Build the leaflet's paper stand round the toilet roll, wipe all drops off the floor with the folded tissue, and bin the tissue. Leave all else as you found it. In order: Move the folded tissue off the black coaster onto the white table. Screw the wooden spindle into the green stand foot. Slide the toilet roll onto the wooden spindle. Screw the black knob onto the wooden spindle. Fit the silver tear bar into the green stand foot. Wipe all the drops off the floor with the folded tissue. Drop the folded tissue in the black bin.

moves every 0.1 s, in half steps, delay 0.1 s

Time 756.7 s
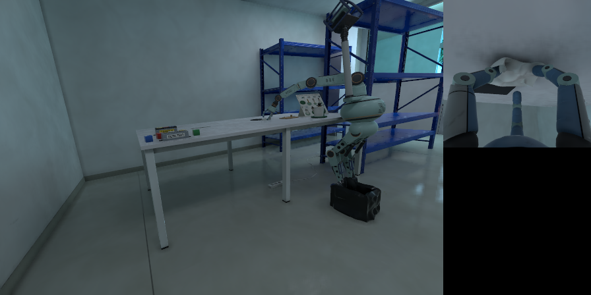C513 R624542793451584521428474436058t500463646i532519646m468518646e730458749

Ri497497500
R500506500t500504500i497498500m504498500
Rt500504500i497498500m504498500
R500506500t500504500i497498500
Rt500504500i497497500m504498500
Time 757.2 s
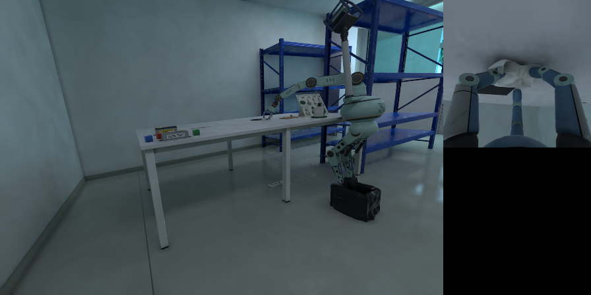C513 R624543793450584520428473436044t500471646i526516646m474515646e730459749

Rt500504501i497498501
R500506500t500503501i497498501m503498501
Rt500504500i497497500m503498500
Rt500505500i497497500m504497500
R499506499i497497500m505497500
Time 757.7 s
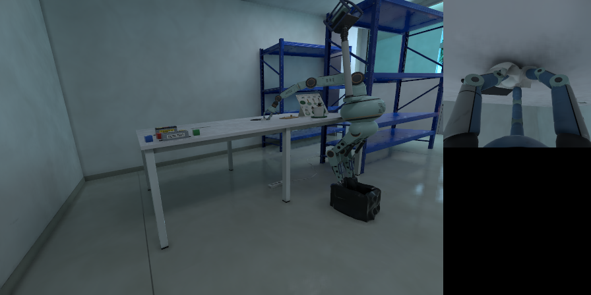C513 R624543793450584520428473436031t500478646i520513646m479512647e730459749

Rt500504500i497497500
R500506500t500504501i497497501m504498500
Rt500504501i497497501m505497500
Rt500504501i497497501m505497500
R499506499t500505500i496497500m505497500
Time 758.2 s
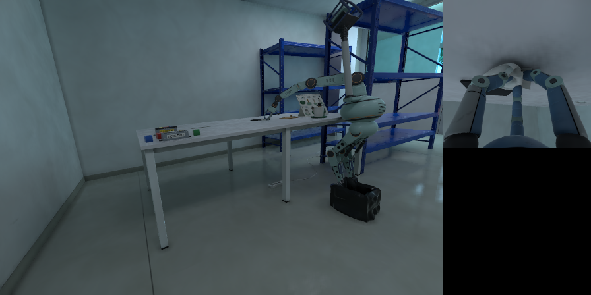C513 R624543793450584520428473436017t500485647i514509647m485509647e730459749

Rt500505500i496497500m505497500
R500506500t500505500i496497500m505497500
R500506500t500505500i497497500m505497500
R500506500t500505500i496497500m505497499
Rt500505500i496496500m506497499
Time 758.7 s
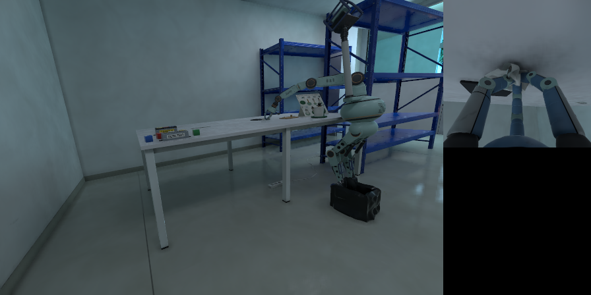C513 R624544793450584520428473436004t500492647i509507647m491506648e730460749

R500508500t500501500i496496500m506496499
Ri499497499m507495499
Rt500506497i495495496m507495496
Rt500511495i490492493m511493492
R500508500t500514493i486490491m515490489
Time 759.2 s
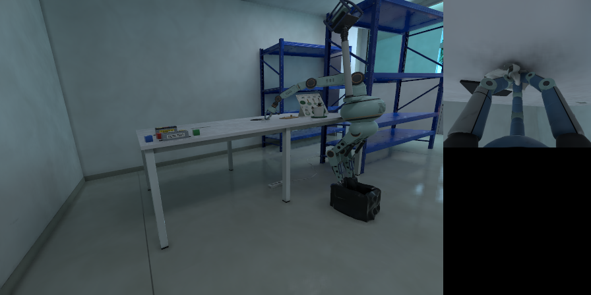C513 R624544793450584520428473436003t500493648i508507647m492506649e730460749

Ri486489491
hold
hold
hold
hold
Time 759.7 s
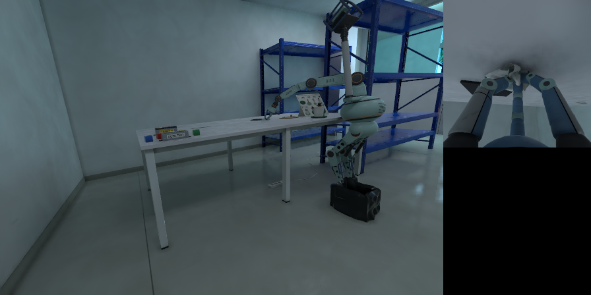C513 R624544794450584520428473436003t500493647i508508647m492507649e730460749

R500508497
hold
hold
hold
hold
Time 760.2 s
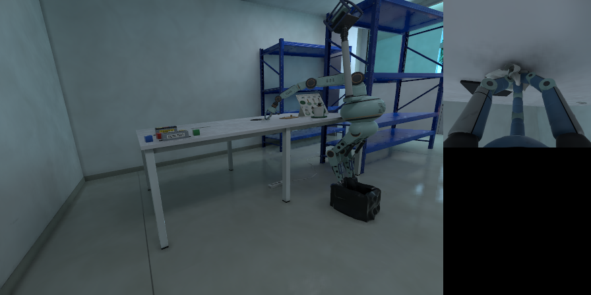C513 R624544793450584521428473436003t500493647i508508647m492507649e730460749

hold
hold
R503494497497498494500
R509476495496496490500t500512494i487489492m514490490
R517452492496494487500t500511495i489491493m512491492
